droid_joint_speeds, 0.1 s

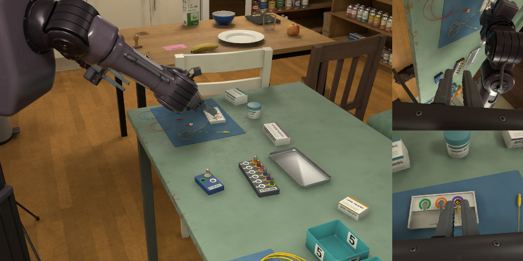R joints 36 38 -54 73 -8 -78 -73, 619 -395 38, 37 -66 -65, -87 -50 0, 9. L joints 51 24 -63 92 -52 1 -12, 466 -136 173, -1 -84 -55, 54 -47 70, 14. Torso joints 774. Camera -760 -753 731, 84 26 -48, 28 -96 -2

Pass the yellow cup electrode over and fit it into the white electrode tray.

[-0.13, 0.05, 0.34, 0.62, -0.21, -0.56, -0.07, 0.63, 0.00, 0.00, 0.00, 0.00, 0.00, 0.00, 0.00, 0.88, 0.000]
